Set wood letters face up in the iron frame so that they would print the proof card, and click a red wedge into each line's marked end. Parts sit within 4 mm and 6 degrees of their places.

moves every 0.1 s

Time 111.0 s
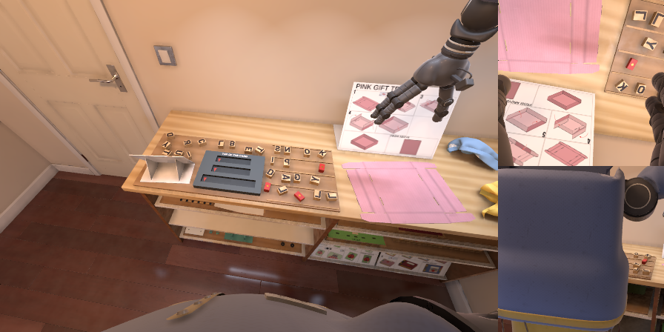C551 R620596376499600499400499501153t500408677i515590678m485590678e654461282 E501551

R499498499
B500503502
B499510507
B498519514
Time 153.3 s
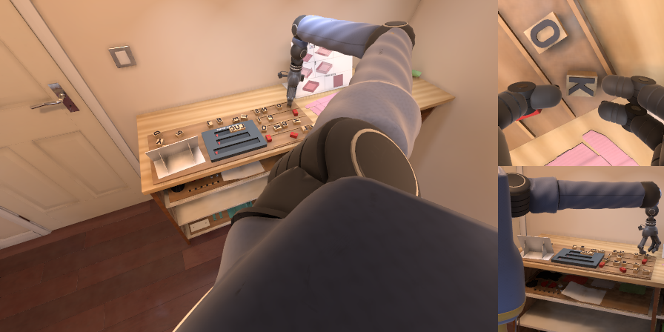C551 R558666503500600500522500598039t500469659i515530660m485530660e596557403 E441551

R501511498e491499506
R501507498e491497505
hold
hold
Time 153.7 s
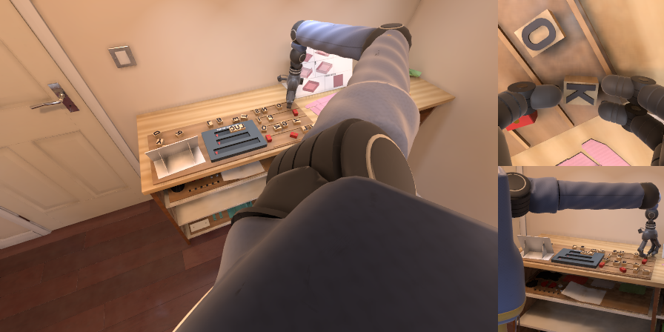C551 R558671503500600500521500598039t500469659i515530660m485530660e595558403 E441551

hold
Rt500505500i500496500m500496500
Rt500506500i500495500m500495500
Ri500495500
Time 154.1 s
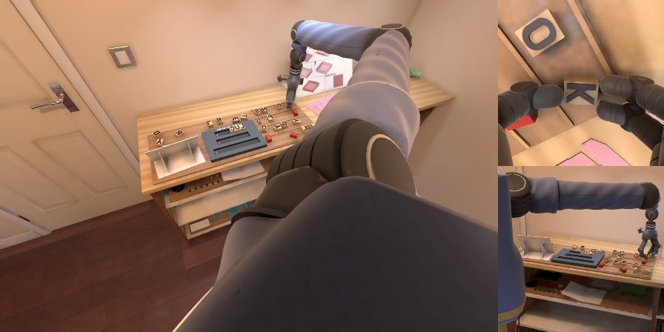C551 R558671503500600500521500598032t500472659i515527660m485527660e595558403 E441551

Rt500503500i500495500m500495500
Rt500498500i500499500m500499500
Rt500500499
Rt500501498i500499499m500499499
hold
Rt500503499i500497499m500497499
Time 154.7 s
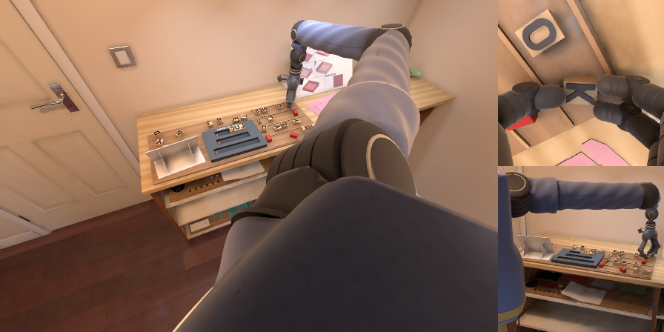C551 R558671503500600500521500598029t500473658i515524660m485524660e595558403 E441551

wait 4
R501498497
hold
hold
hold
R501493497
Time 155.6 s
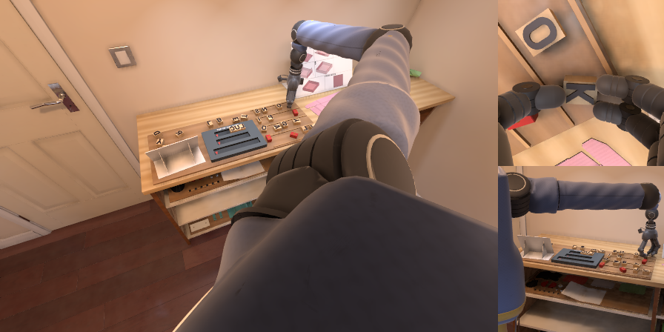C551 R558671503500600500521500598029t500473658i515524660m485524660e595558403 E441551

R501486497
R499479498500499500500
R498476497500498500500
R496474497500497500500
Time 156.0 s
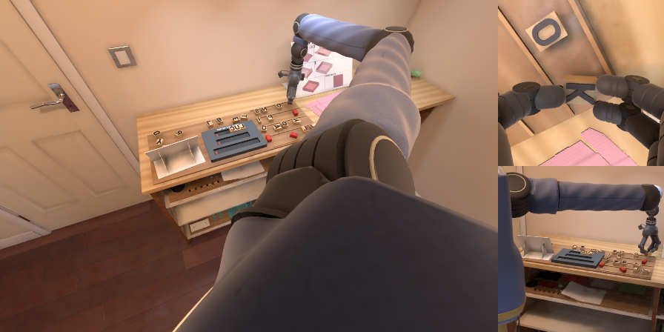C551 R557663502500600500520500598029t500473658i515524660m485524660e597560402 E441551

R491479496499492500500
R481484494499483499500e488484509
R472490492500474499500e488484508
R462494488500464499500
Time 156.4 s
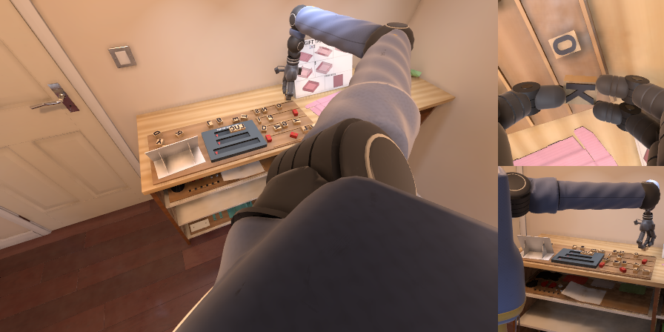C551 R550657501500600500497500600029t500473658i515524660m485524660e595557403 E441551

R456496486500457500500
R455497484499454500500
R455498482499453500500
R456498480499453500500
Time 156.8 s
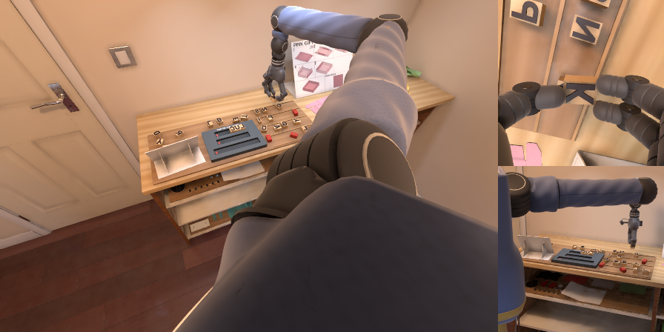C551 R531657495501600500435501576029t500473658i515524660m485524660e590553406 E441551

R458498479500454501500
R459497477500455501500
R460497475499454501500e487494508
R461498474499454500500e486494508
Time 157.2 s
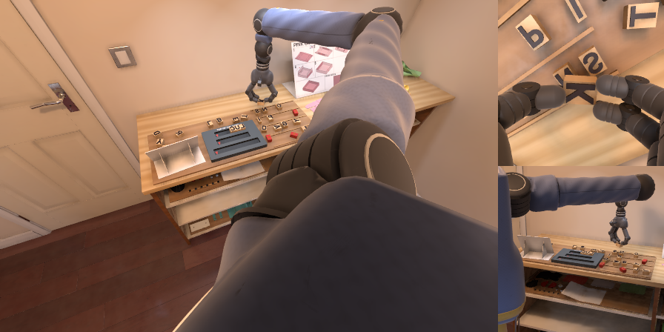C551 R513656486501600500402501518029t500473658i515524660m485524660e586550409 E441551

R463499473500454500500e487494507
R463497471500454501500e488494507
R464497469499454501500e488494506
R466498467499453500500
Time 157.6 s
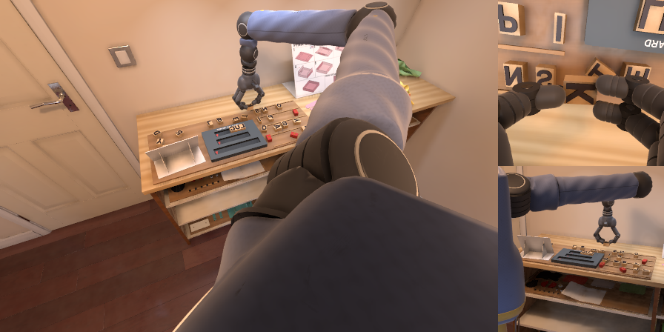C551 R500656476500600500409501458029t500473658i515524660m485524660e582548410 E441551

R467498467500454500500
R467498465500454500500
R469498463499454500500
R471498461499453500500e489498505
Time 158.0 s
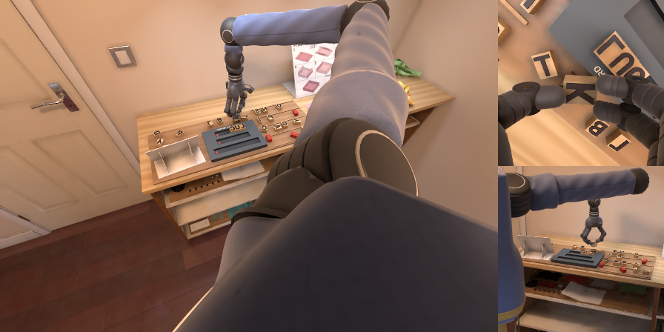C551 R484657460501600500465501406029t500473658i515524660m485524660e577545413 E441551

R472498461499455501500e489499504
R476501462499459501500
R479502467500465501500
R487508476500476500500
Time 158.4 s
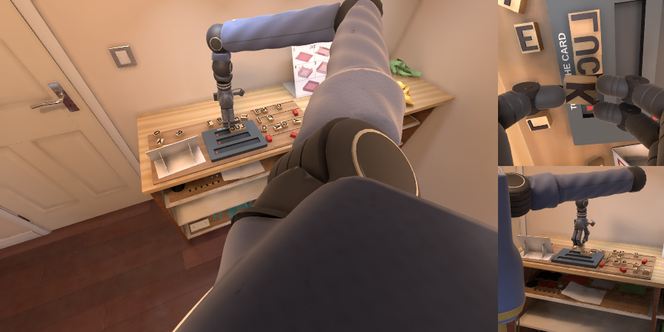C551 R473657444500600501525500403029t500473658i515524660m485524660e572543414 E441551

R493511487499487500500e490492503
R498514494499494500500e493489502
R499511498e493492502
R501507499e496495501
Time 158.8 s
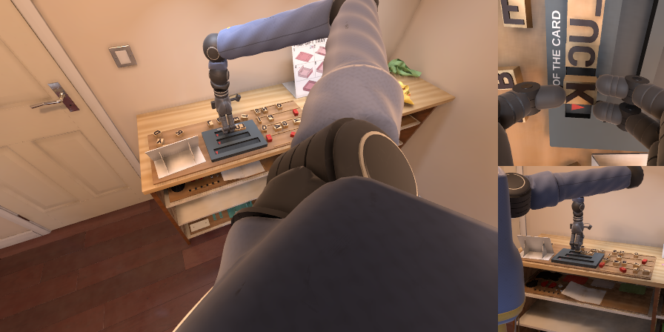C551 R471663441501600500537500407029t500473658i515524660m485524660e569540415 E441551

R501502499e499495500
hold
R500498498
hold
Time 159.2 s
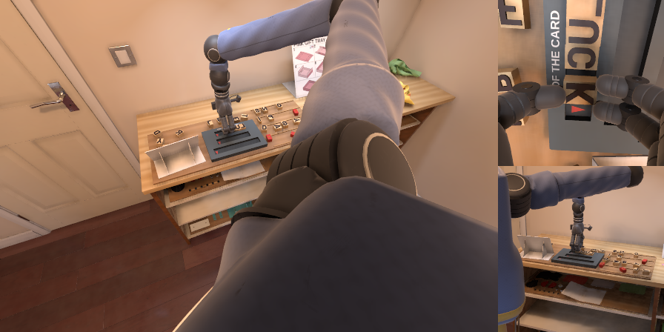C551 R471664441500600500537500407029t500473658i515524660m485524660e568538415 E441551

hold
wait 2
R501498499
hold
R500498499
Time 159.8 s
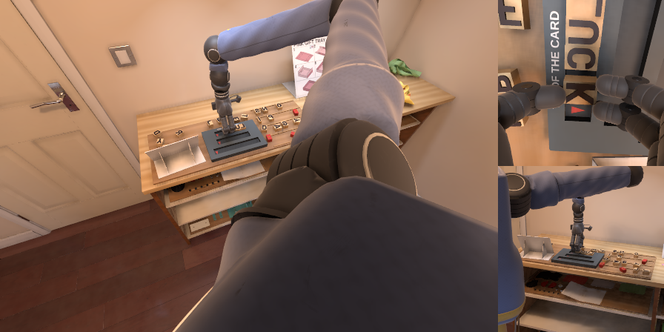C551 R471664441500600500537500407029t500473658i515524660m485524660e568538415 E441551

R500498499
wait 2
R501498499
R503499500
R504500500e501498500
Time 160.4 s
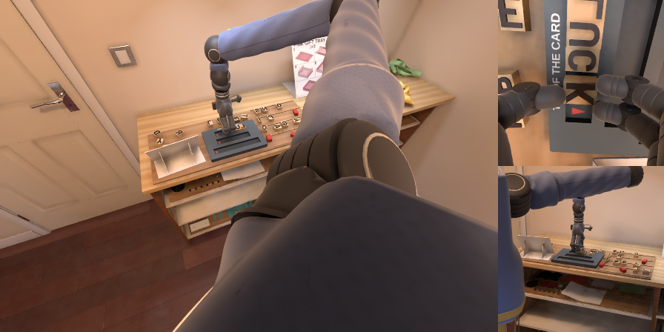C551 R472664442500600500537500407029t500473658i515524660m485524660e568538415 E441551

R504500500e500496500
R503501499e499495500
R501503499501500501500e497496500
R500503499e497495500
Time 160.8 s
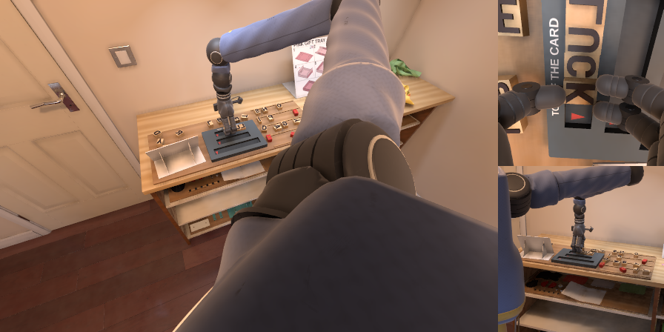C551 R473666442500600500537500407029t500473658i515524660m485524660e569536415 E441551

R500503499e495495501
R501502499500500500500e495495501
R502503499e495494501
Re494494501
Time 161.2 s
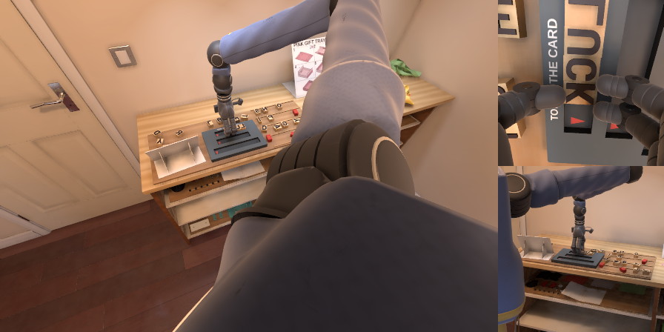C551 R473668442500600500537500407029t500473658i515524660m485524660e567534415 E441551

R500499499
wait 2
Rt500502499i500499500m500499500
Rt500501500
Rt500499500i500501500m500501500
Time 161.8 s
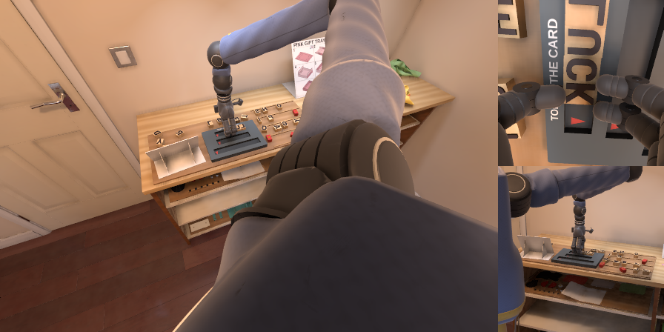C551 R473668442500600500537500407029t500473659i515524660m485524660e566533415 E441551

R501496498t500497500i500503500m500503500
R500491498500499500500t500496500i500504500m500504500
R498485498500497500500i500504500m500504500
R490478497500490500500i500503500m500503500
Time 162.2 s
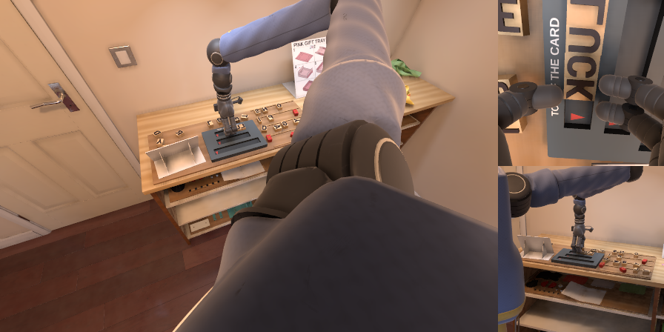C551 R473666442499600500539500408035t500470659i515527660m485527660e567532415 E441551

R481474494500481499500
R468481491500470499500
R458491489500460499500i500501500
R454498488500454500500
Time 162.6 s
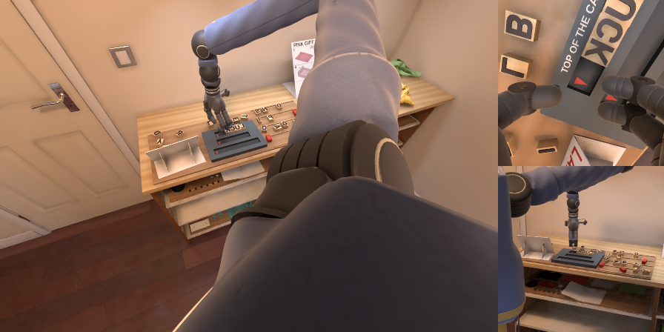C551 R462659440500600500567500426038t500469659i515529660m485529660e553521417 E441551

R453499488500452500500e446480504
R453498487500452500500
R453498487500452501500
R453498488500452501500
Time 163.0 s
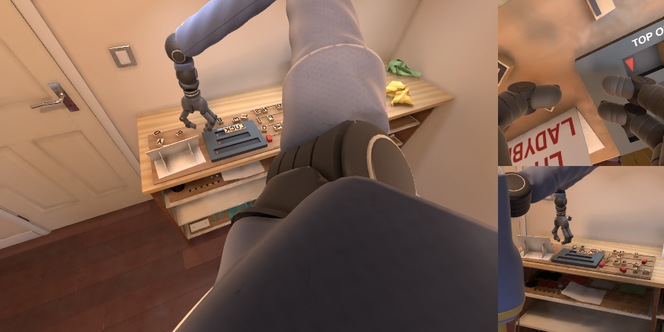C551 R443659435501600500599499487038t500469659i515530660m485529660e529511417 E441551

R452498487500452501500e444486494
R452498487501453501500e448490493
R453498488501453501500e447492491
R453498488500452500500e445490488
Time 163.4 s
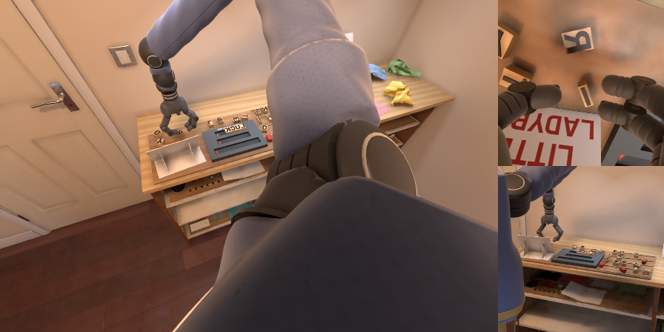C551 R420659430500600500578499563038t500469659i515530660m485529660e505504413 E441551

R454499488500453500500
R455502488500455501500
R458506488500457501500
R468508491500467501500e462504488
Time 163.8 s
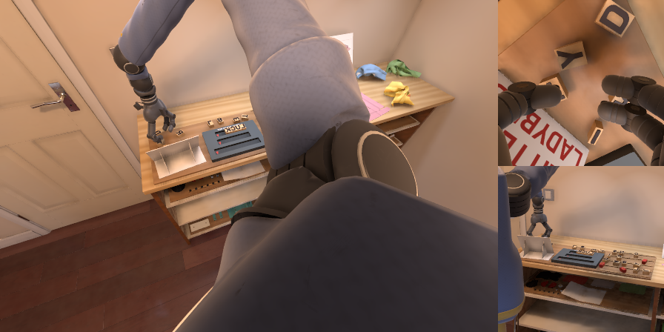C551 R403660426501600500528500596038t500469659i515530660m485529660e481500406 E441551

R481508494500480501500e476509494
R492506497500490501500e488509499
R498502499e495507501
Re498506502
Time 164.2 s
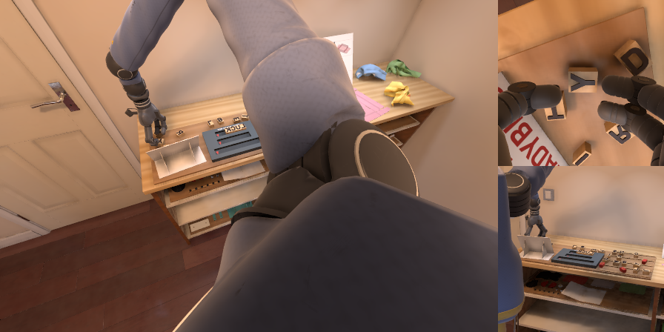C551 R395664425500600499501501600038t500469659i515530660m485529660e475501404 E441551

R500499498
hold
hold
R501501500501498500500
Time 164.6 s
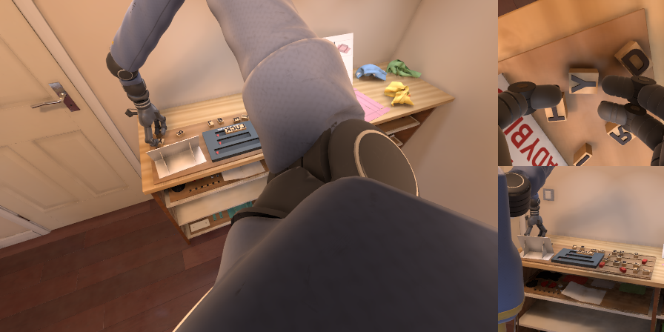C551 R395664425500600500501500600038t500469659i515530660m485529660e475501404 E441551

R501504500501497500500
R500509500501496500500
R499512501500496500500
R500511500
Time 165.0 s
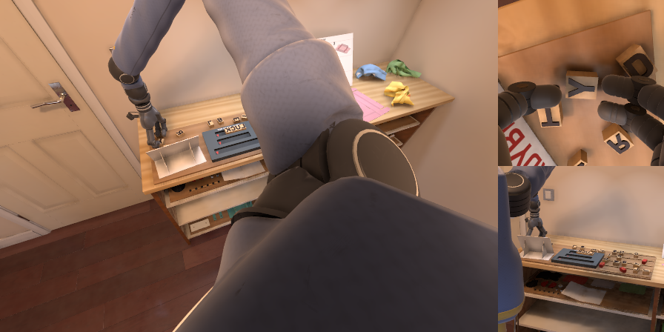C551 R395667425500600500497500600038t500469659i515530660m485529660e472504404 E441551

R500507499
hold
hold
R501498499t500505500i500496500m500496500
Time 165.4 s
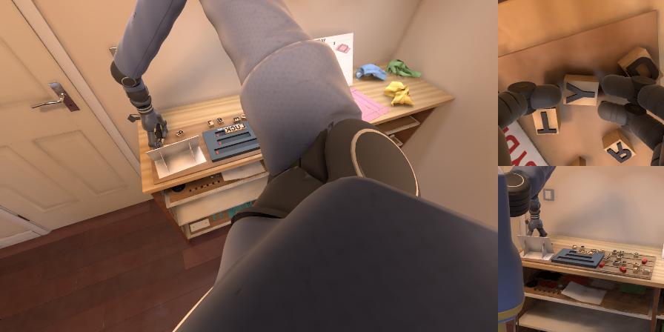C551 R395670425500600500496500600038t500469659i515530660m485529660e472505404 E441551

Rt500506500i500495500m500495500
Ri500495500
Rt500503500i500495500m500495500
Rt500498500i500499500m500499500
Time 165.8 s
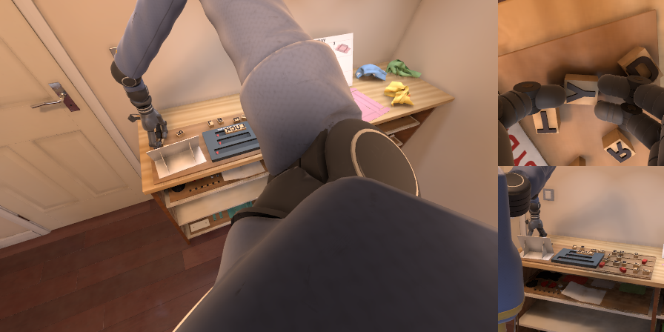C551 R395670426500600500496500600029t500473659i515525660m485525660e472505404 E441551

Rt500500498i500499499m500499499
Rt500501498m500499499
Rt500503499i500497499m500497499
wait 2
R500493498i500498500
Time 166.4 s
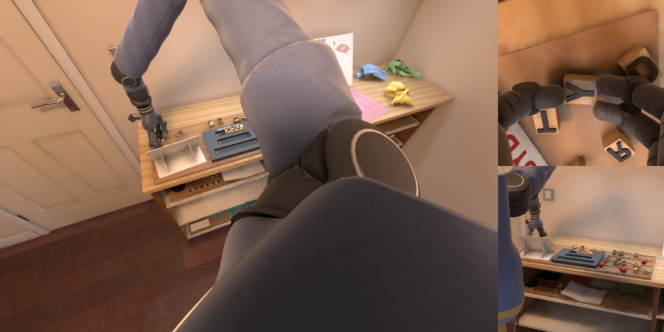C551 R395670426500600500496500600029t500473658i515524659m485524660e472505404 E441551

R501485499
R503473499501502500500t500503499e510490500
R507465500500507500500
R515471501500517500500
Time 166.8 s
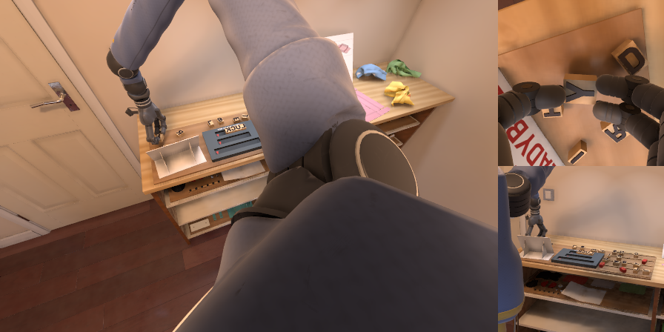C551 R396661426500600500500500600028t500473659i515524660m485524660e478499404 E441551

R524482504500528500500
R534494506500538500500
R540498507499545500500e545515519
R542499507499547500500e548518519
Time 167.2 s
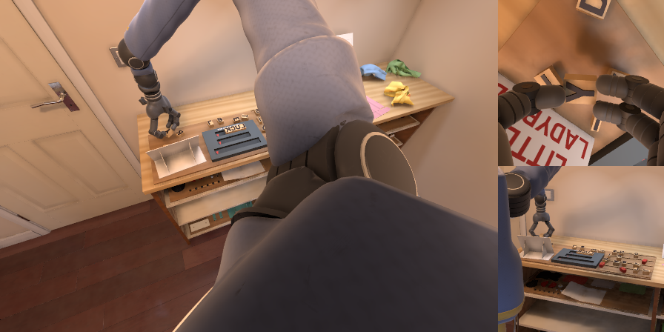C551 R409657428500600501551500586028t500473659i515524660m485524660e494500410 E441551

R541498507500546500500e546518516
R541498507500547500500
R541498506500547500500
R541498507499547500500
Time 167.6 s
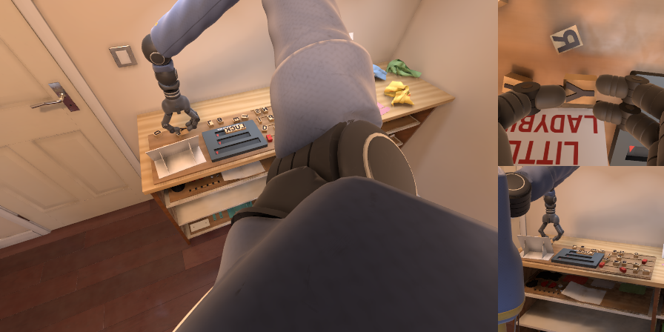C551 R424657431499600500591501542028t500473659i515524660m485524660e515506415 E441551

R541498507499547500500e545519507
R542499507500547500500e546522506
R542499507500548500500e546522504
R541498507500547500500e545522502
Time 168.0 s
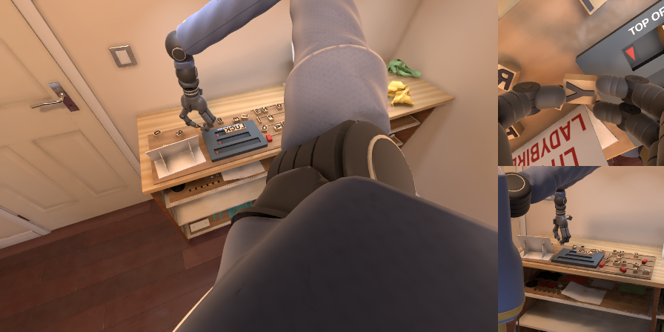C551 R444657435499600501593501464028t500473659i515524660m485524660e537514417 E441551

R541499506499546499500e543522500
R539499507500544499500e541521498
R535502506500540500500e536521497
R525507504500529500500e523516498
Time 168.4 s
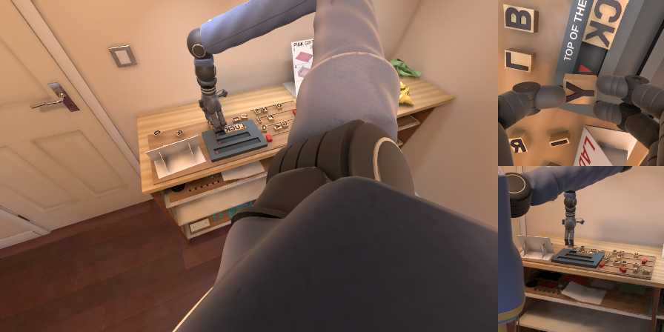C551 R459657438499600501558501418028t500473659i515524660m485524660e557524416 E441551

R515511501500518499500e509511500
R506513500500508499500e498508502
R502512499
R500508499
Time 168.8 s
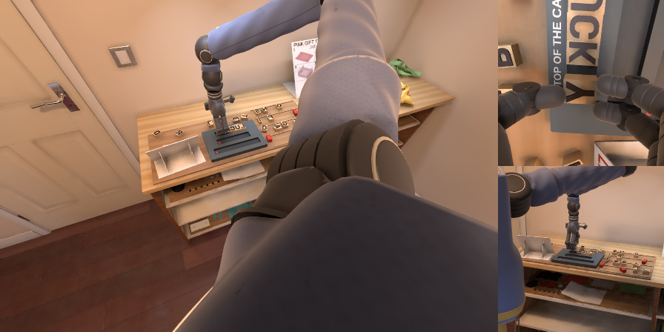C551 R464663439500600500537500407028t500473659i515524660m485524660e559527417 E441551

R501503499
hold
hold
hold
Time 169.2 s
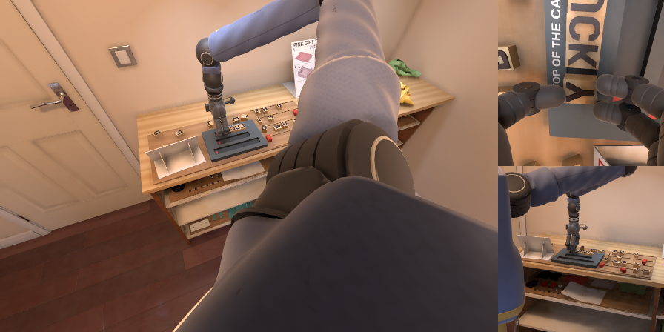C551 R464665439500600500537500407028t500473659i515524660m485524660e558528417 E441551

hold
R502499499500501500500
R504499499
R505500499
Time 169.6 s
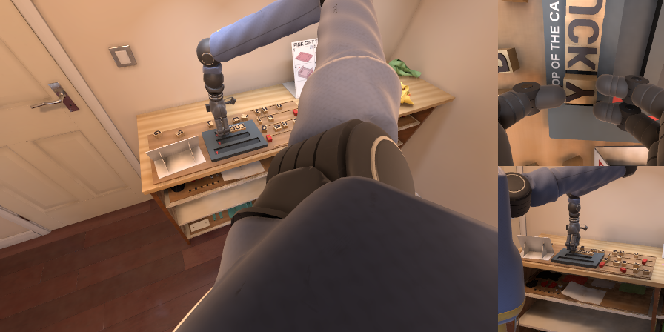C551 R465665439500600500536500407028t500473659i515524660m485524660e559528417 E441551

R504500500
R502501500
R501502499
R501503498
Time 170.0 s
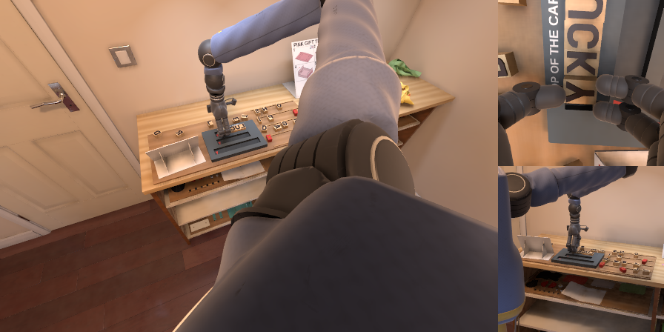C551 R466666439500600500537500407028t500473659i515524660m485524660e560528417 E441551

R501503499
R501503499
R501503499e493496501
Re491492501
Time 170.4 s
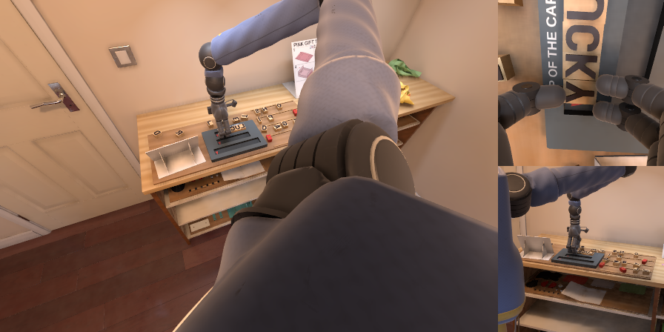C551 R466668440500600500537500407028t500473659i515524660m485524660e558528417 E441551

hold
hold
hold
R501499499500500500500m500498500
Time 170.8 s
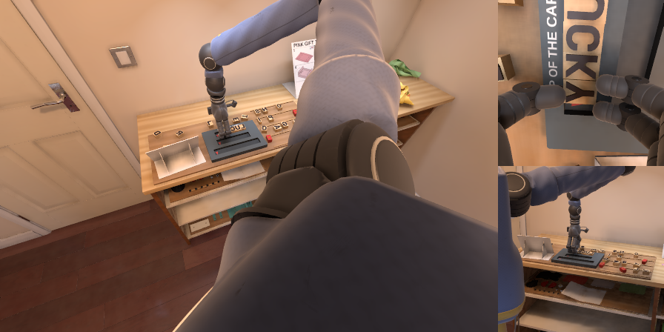C551 R466669440500600500537500407028t500473659i515524660m485524660e558527417 E441551

Rt500501500i500499500m500499500
R500498498t500499500i500501500m500501500
R500496498t500498500i500502500m500503500
R500491499t500496500i500504500m500504500
R498485501t500496500i500505500m500505500
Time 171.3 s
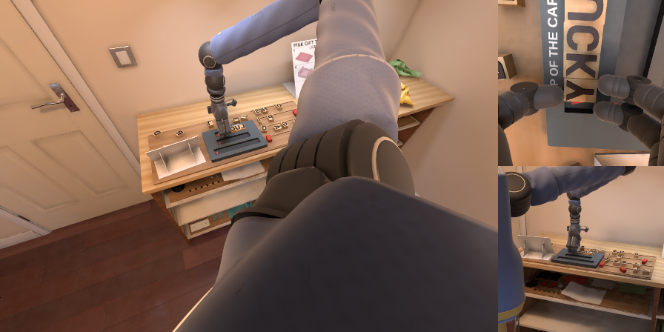C551 R466667440500600500537500407034t500470659i515526660m485527660e558526417 E441551

R491482509500498500500
R483482518500496500500t500499500
R472488530500494500500
R466495537500492500500
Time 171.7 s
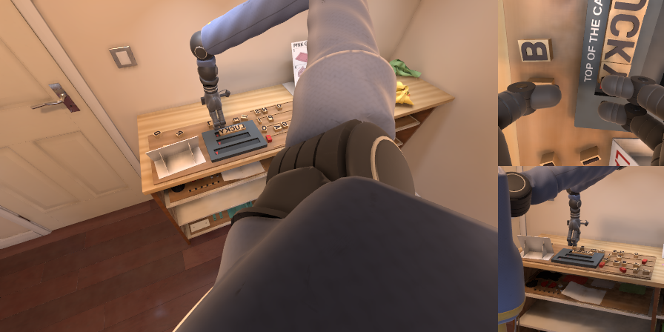C551 R457661450500600500543500410039t500468659i515529660m485529660e549521418 E441551

R469502533500493500500
R478505523501495500500
R489505512
R498502503
